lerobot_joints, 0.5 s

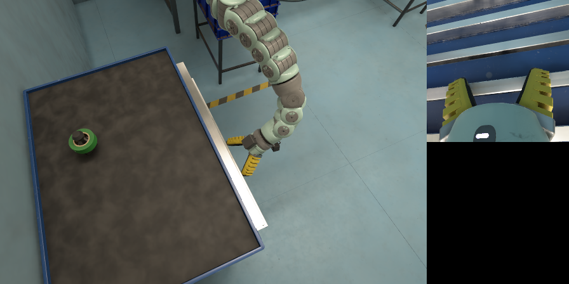R joints -74 29 -17 -11 -48 -24 137, 361 415 56, 73 -1 -68, 2 100 0, 80. Torso joints 594. Camera 550 691 820, -17 -42 -89, -92 40 -2
{"j1.pos": -74.4, "j2.pos": 29.4, "j3.pos": -16.9, "j4.pos": -11.2, "j5.pos": -48.0, "j6.pos": -23.9, "j7.pos": 136.7, "grip.pos": 92, "t1.pos": 594.0}

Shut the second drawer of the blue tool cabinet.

{"j1.pos": -72.7, "j2.pos": 29.8, "j3.pos": -14.8, "j4.pos": -12.1, "j5.pos": -51.9, "j6.pos": -22.5, "j7.pos": 136.5, "grip.pos": 90, "t1.pos": 595.4}
